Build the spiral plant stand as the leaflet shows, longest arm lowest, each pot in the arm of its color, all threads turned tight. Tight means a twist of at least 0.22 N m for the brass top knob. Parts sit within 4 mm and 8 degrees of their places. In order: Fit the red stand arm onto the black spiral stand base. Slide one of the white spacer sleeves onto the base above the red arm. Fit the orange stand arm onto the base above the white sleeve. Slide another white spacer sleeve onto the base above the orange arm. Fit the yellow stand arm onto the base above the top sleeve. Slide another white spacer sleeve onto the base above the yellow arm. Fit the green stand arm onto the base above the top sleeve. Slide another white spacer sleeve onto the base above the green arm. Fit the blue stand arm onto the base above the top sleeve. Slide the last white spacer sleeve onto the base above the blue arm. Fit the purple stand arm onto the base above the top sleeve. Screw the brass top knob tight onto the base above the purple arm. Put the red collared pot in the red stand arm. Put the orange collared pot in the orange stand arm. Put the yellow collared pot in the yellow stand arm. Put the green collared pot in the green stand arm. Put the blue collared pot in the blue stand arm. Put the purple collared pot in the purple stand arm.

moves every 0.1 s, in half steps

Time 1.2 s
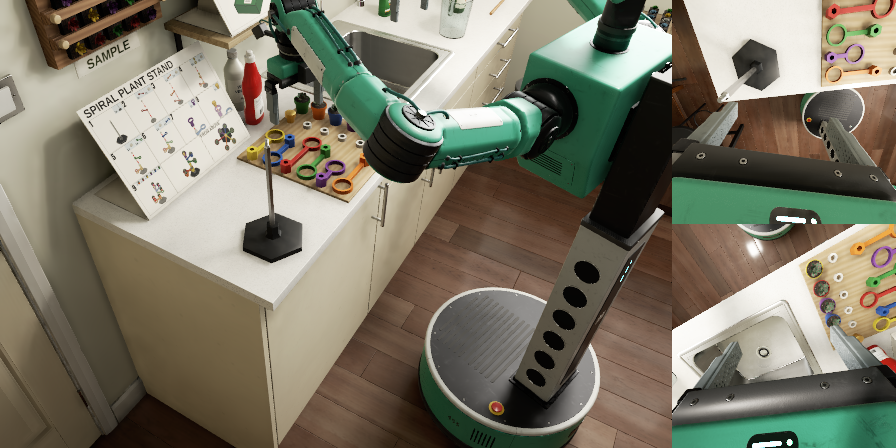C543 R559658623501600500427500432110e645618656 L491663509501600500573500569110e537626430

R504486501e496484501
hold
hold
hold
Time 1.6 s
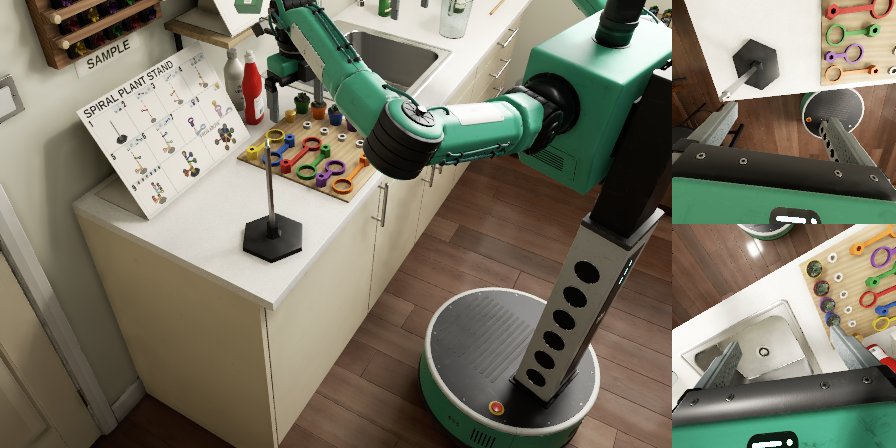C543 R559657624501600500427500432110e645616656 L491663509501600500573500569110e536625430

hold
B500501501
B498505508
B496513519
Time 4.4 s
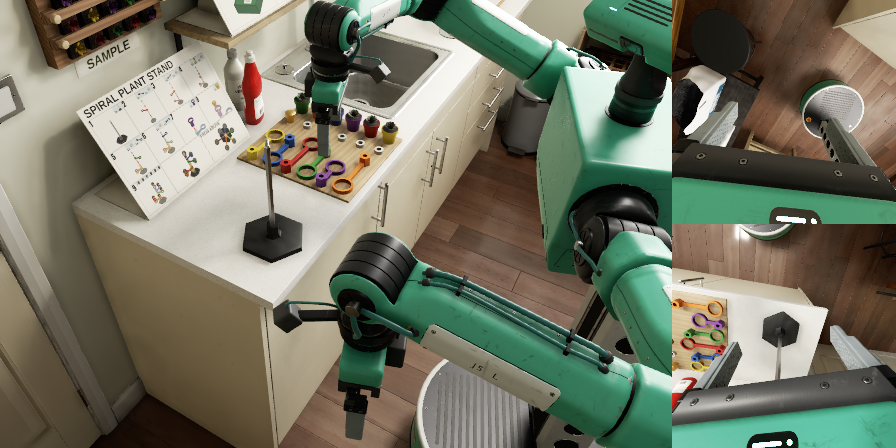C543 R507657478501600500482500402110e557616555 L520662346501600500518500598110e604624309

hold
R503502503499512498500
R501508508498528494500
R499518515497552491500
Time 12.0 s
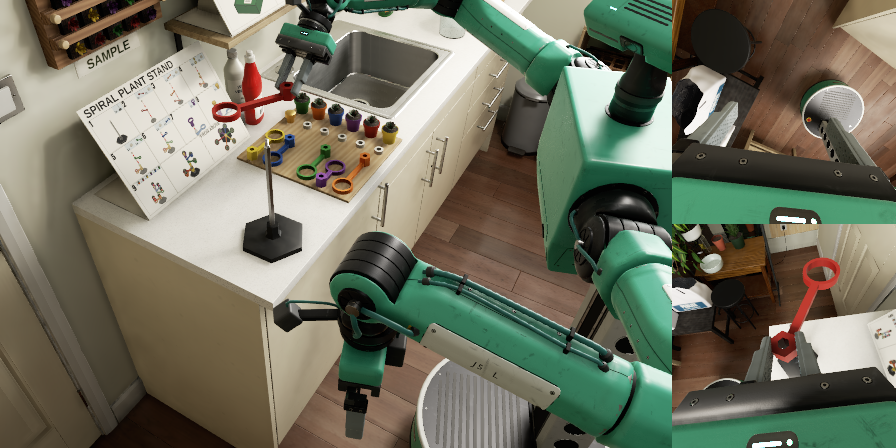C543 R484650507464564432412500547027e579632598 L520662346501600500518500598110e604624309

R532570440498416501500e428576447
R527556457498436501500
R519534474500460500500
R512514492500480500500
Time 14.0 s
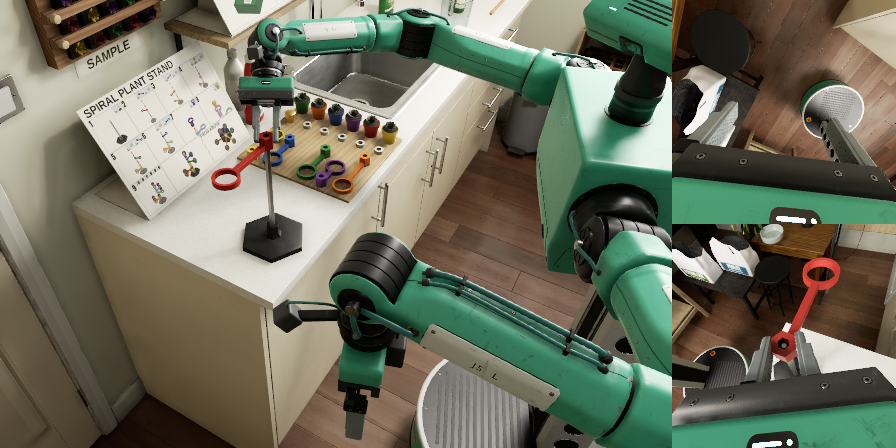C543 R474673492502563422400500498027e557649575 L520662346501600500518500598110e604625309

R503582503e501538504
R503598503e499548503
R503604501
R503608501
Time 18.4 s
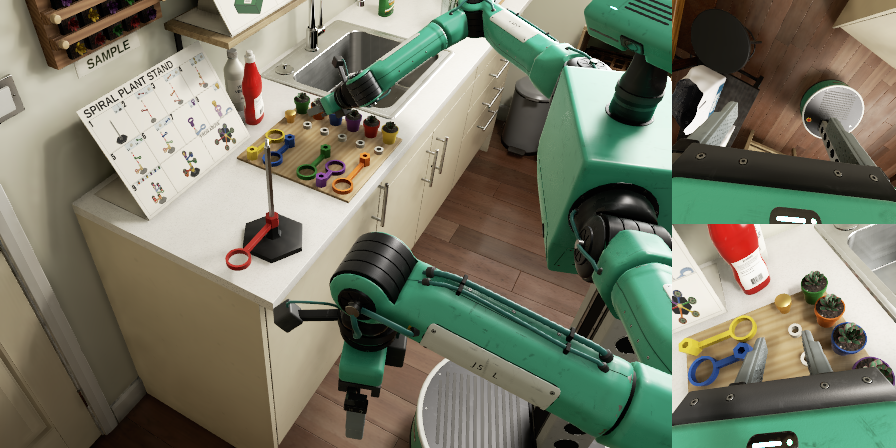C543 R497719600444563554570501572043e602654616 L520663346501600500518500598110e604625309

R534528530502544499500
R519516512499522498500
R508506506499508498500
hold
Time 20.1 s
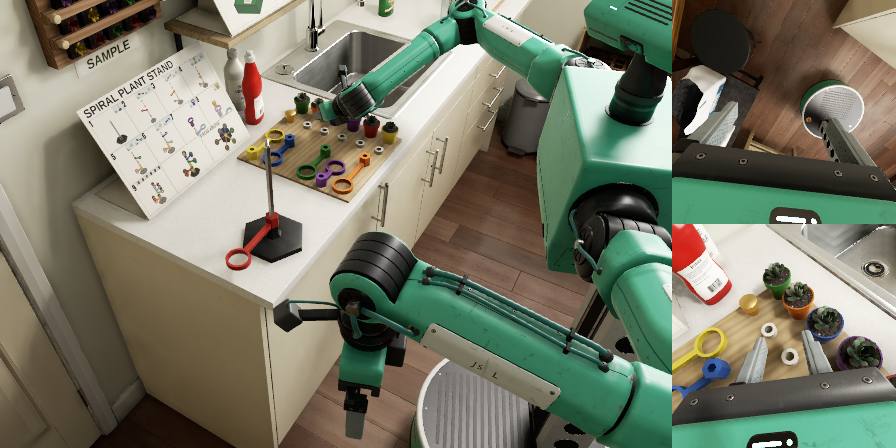C543 R502726605461563567586500550043e598657614 L520662346501600500518500598110e604624309

R503510501
R503512501
R503510501
R502510499
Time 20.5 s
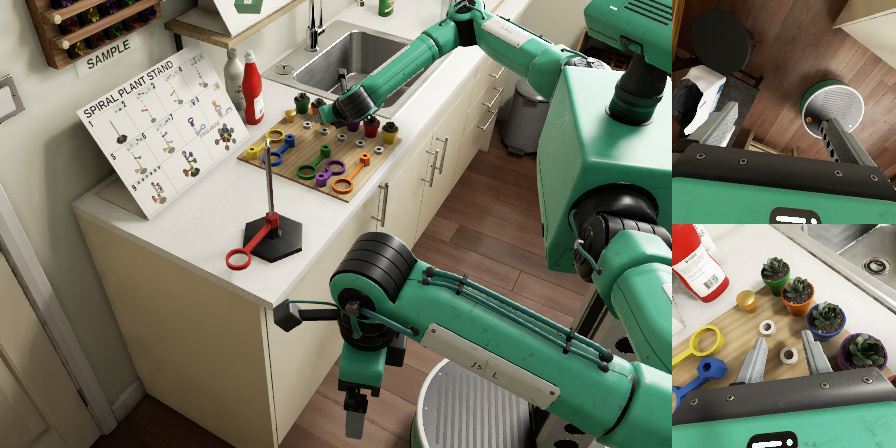C543 R502729606461563567586500550043e597659614 L520662346501600500518500598110e604624309

R502510499
R503510501
R503508501
R502508499
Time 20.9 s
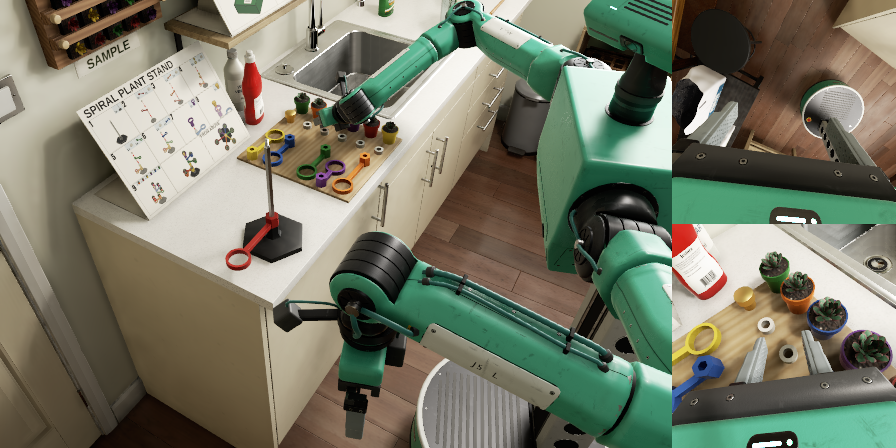C543 R502731606461563567586500550043e597660614 L520662346501600500518500598110e604624309

R502510499
R503510501
R503510501
R503508501
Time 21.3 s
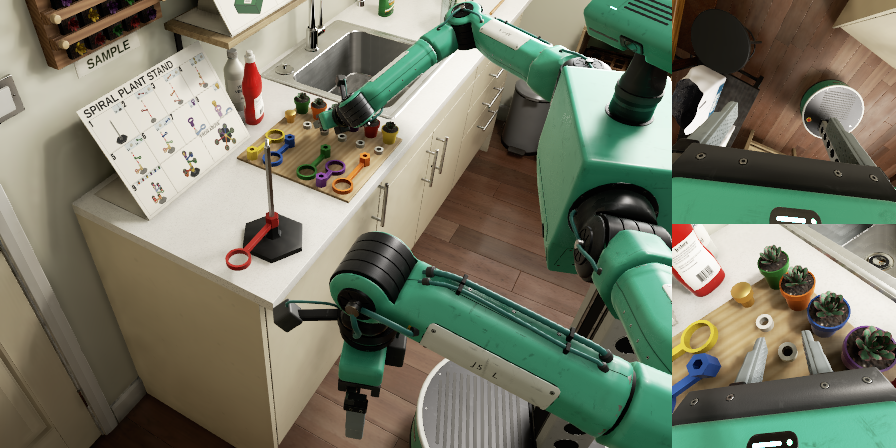C543 R502734605461563567586500550043e596661614 L520662346501600500518500598110e604624309

R502508499
R502510499
R503510501
R503510501
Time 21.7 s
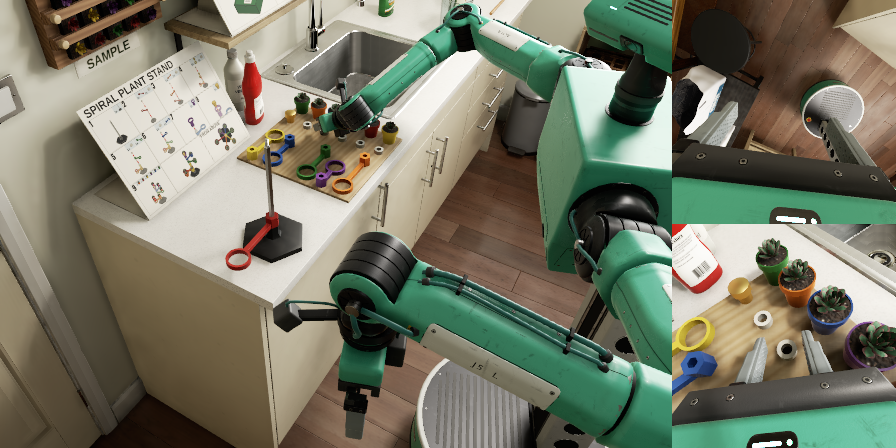C543 R502736606461563567586500550043e596662613 L520662346501600500518500598110e604624309

R503510501e489502493
R502510499e492498496
R502508499
R503508501
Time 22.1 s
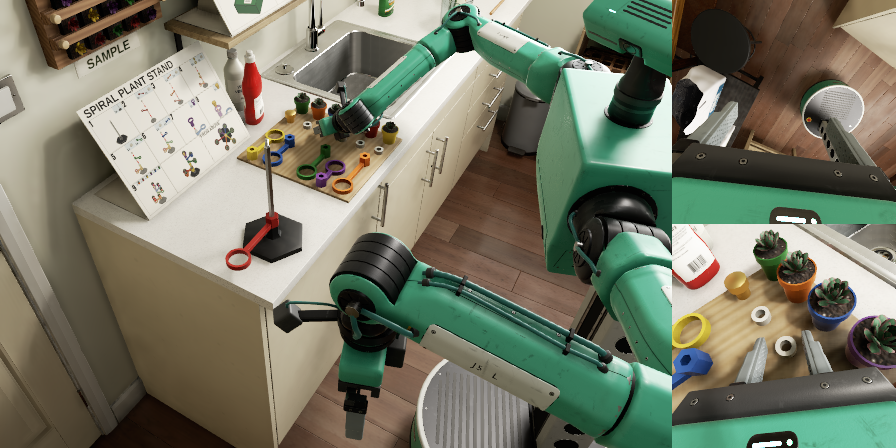C543 R502738605461563567586500550043e595662613 L520662346501600500518500598110e604625309

R503506501
R503510501
R503510501
R503510501
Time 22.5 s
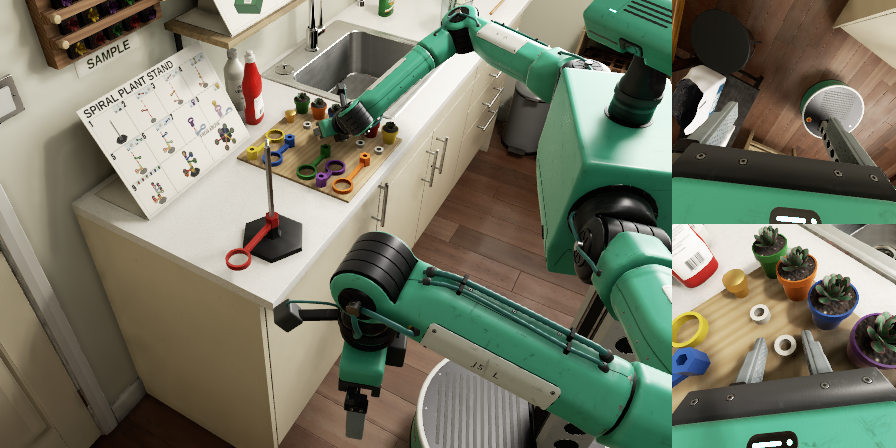C543 R502740605461563567586500550043e595663612 L520662346501600500518500598110e604625309

R503498501
hold
hold
R503500501
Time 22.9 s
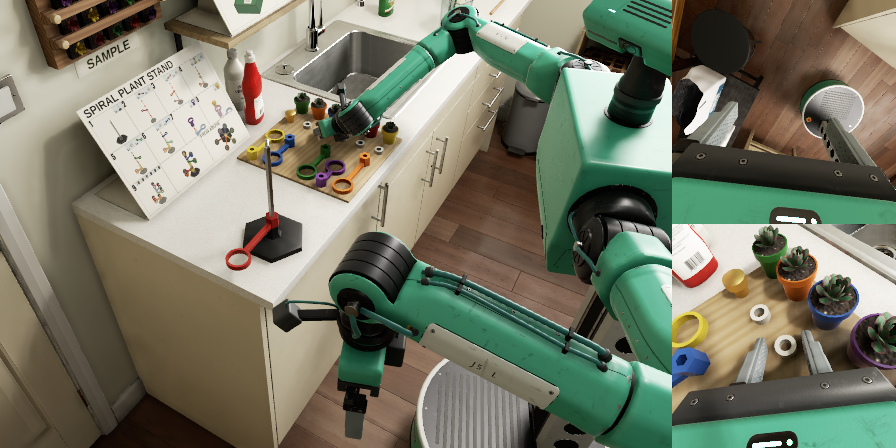C543 R502740606461563567586500550043e595663612 L520662346501600500518500598110e604625309

hold
hold
R502496499
R503496501500500500460
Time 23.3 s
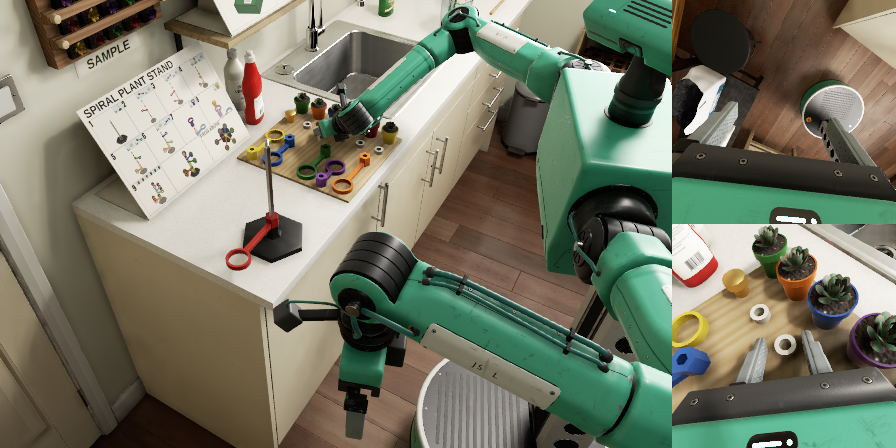C543 R502739605461563567586500550043e595663612 L520662346501600500518500598110e604625309

R503496501500500500460
R503498501500500500463
hold
R502496499
R502482499
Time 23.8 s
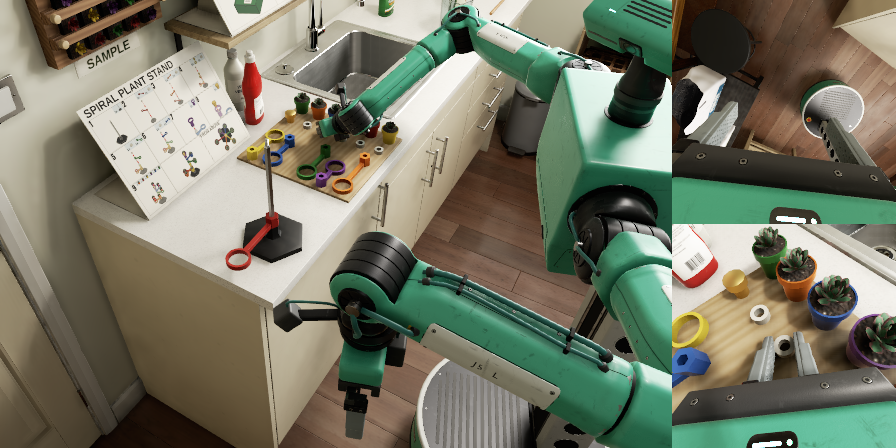C543 R502739605461563567586500550023e595663613 L520662346501600500518500598110e604625309

R501466496
R495440479500494500500
R488418455500486500500
R482408430500480500500e490460495 Le496498501
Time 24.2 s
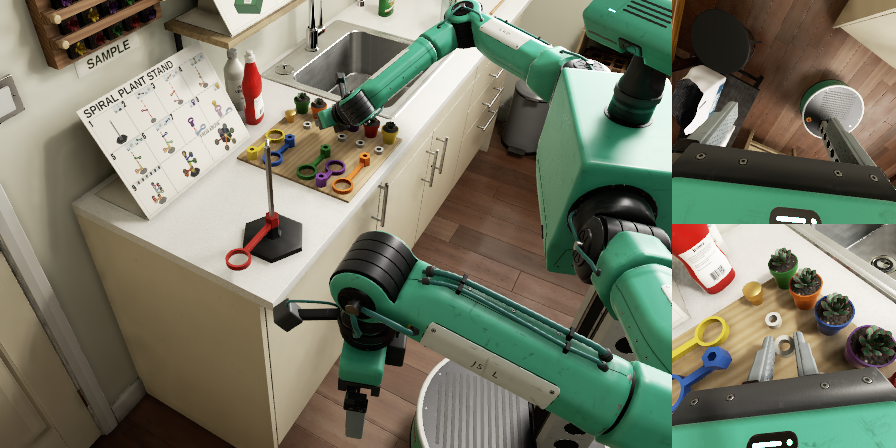C543 R501728601458563565584500554023e596659613 L520662346501600500518500598110e604625309

R476408415500476500500e478458486
R473412406500472500500e475460483
R474416401500470500500e472466480
R474418401501470502500e471466478
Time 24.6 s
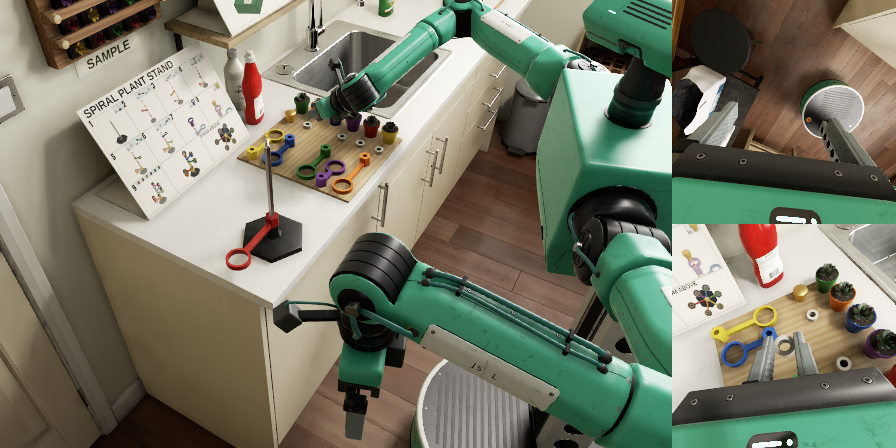C543 R496711584448563557574500568023e592650611 L520663346501600500518500598110e604625309

R475420399500468500500e470464476
R474420397500466500500e473464478
R473418399500464500500e472464474
R475420399500462500500e474464473
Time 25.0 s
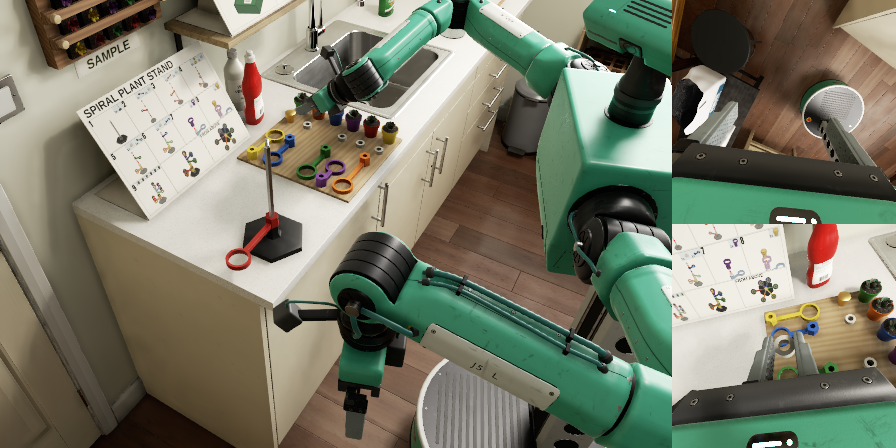C543 R488692559434563541553499585023e586642606 L520662346501600500518500598110e604625309

R475420399498458501500e478462474
R474418397498456501500
R476418396500452500500
R477422393500448500500
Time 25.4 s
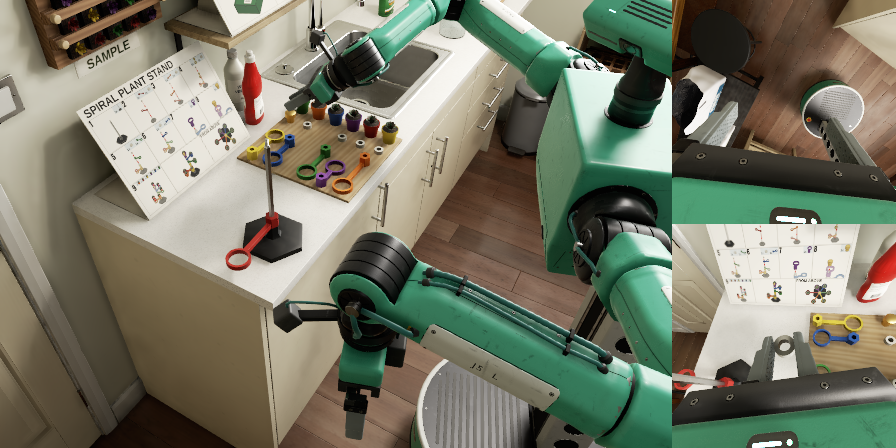C543 R482676537425564518523499597023e581635600 L520662346501600500518500598110e604625309

R476426390498444501500e480472473
R475442382498440501500e471480466
R476460377499438503500e466494463
R478484378499438503500e461508463
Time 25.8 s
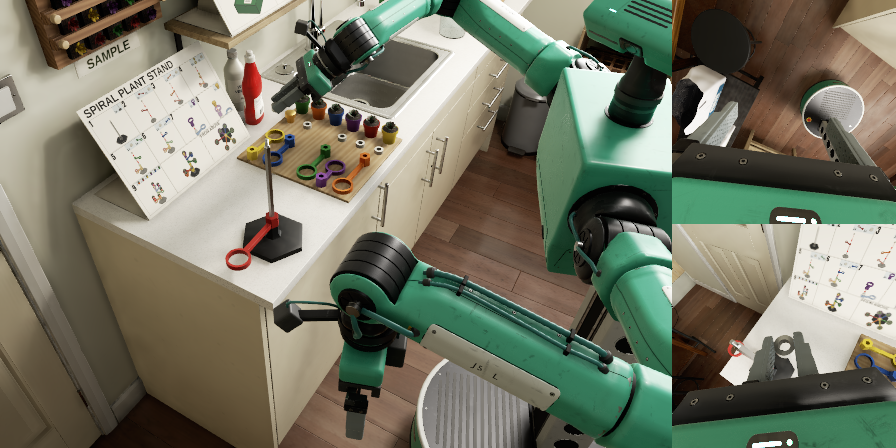C543 R476663512424563485481499598023e575630593 L520662346501600500518500598110e604625309

R480502390498442501500
R487510422498458501500
R494512453500472500500
R500508481
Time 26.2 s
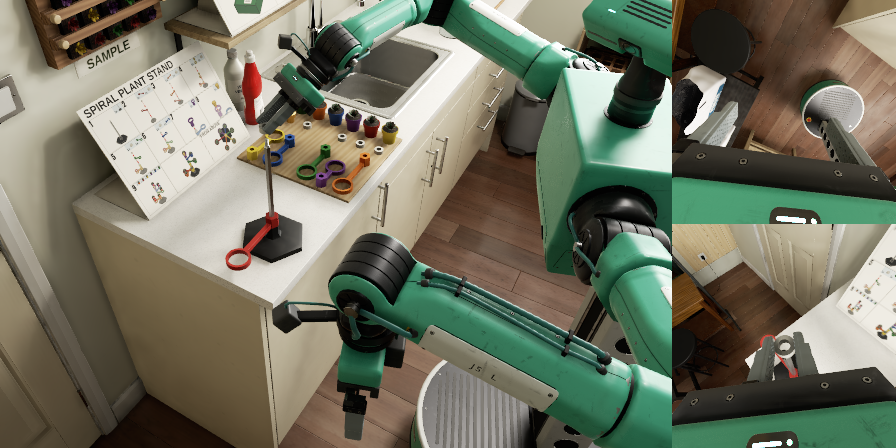C543 R472665494433563462450500587023e569633587 L520663346501600500518500598110e604625309

R503502497
R504498501498500501500
hold
hold
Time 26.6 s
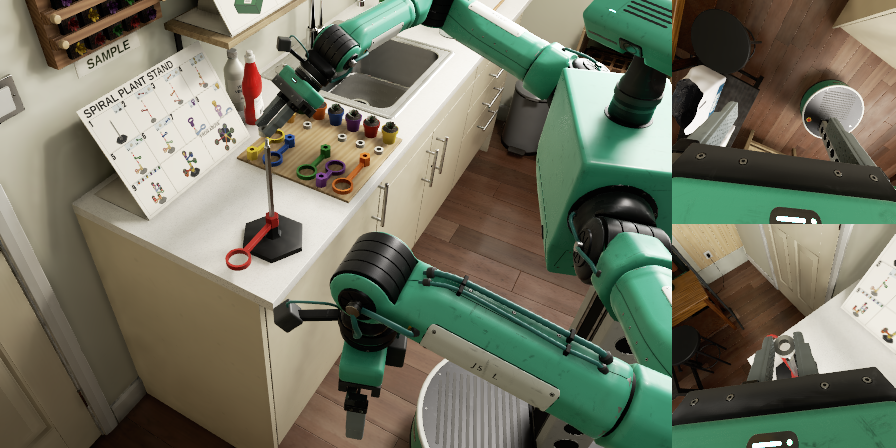C543 R472665493433563460449500586023e568634587 L520662346501600500518500598110e604625309

hold
hold
R504498505
hold
hold
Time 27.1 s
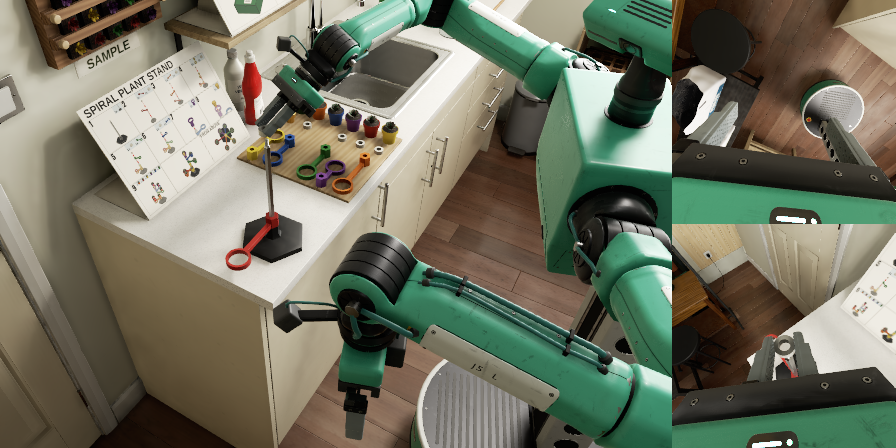C543 R472665493433563460449500586023e568634587 L520662346501600500518500598110e604625309

hold
R505506502
R508514504
R508518504
R503520503
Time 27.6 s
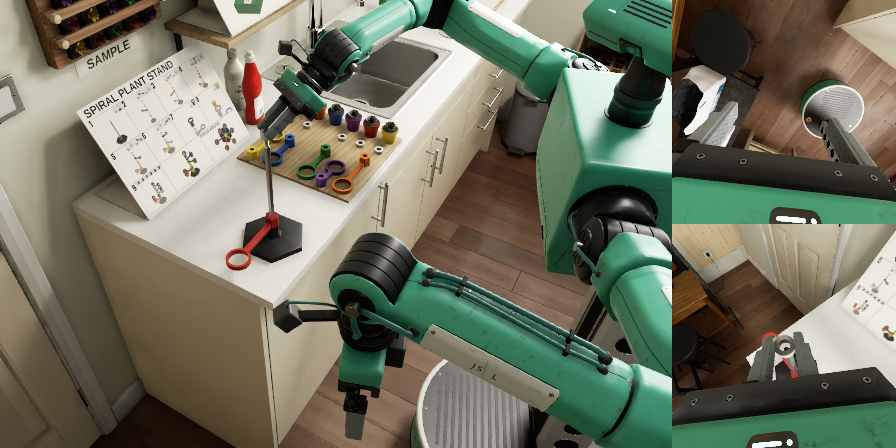C543 R473667493433563460449500586023e568635588 L520662346501600500518500598110e604625309

R503528501
R503540501
R503554503e493524498
R503570503e493528498
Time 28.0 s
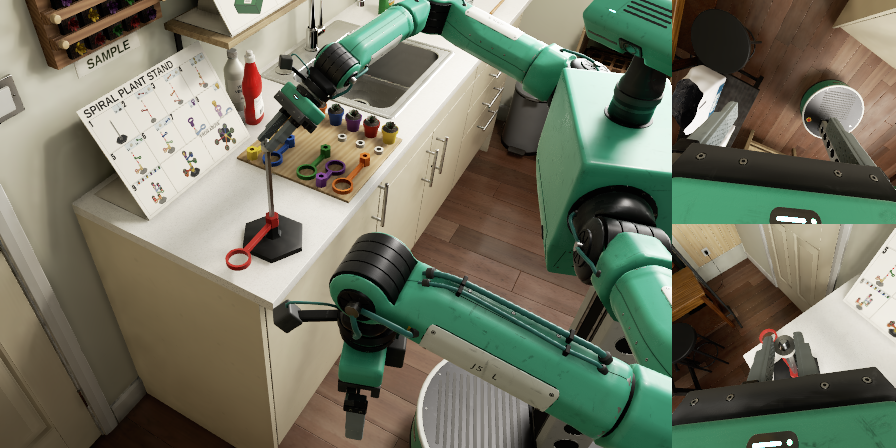C543 R473674493433563460449500586023e568639588 L520662346501600500518500598110e604625309

R503584501
R503594501
R503598503
R505602502e492554496
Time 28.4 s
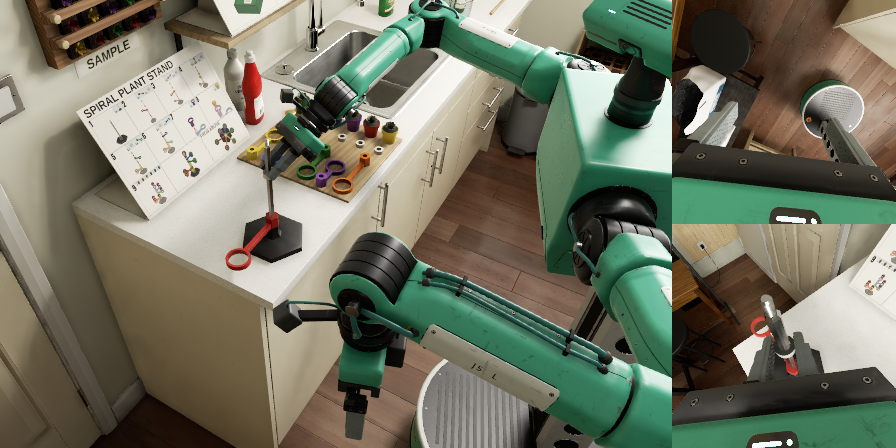C543 R473693493433563460449500586023e566650588 L520662346501600500518500598110e604625309

R505600502500500500500
R503594501
R503578501
R503562501
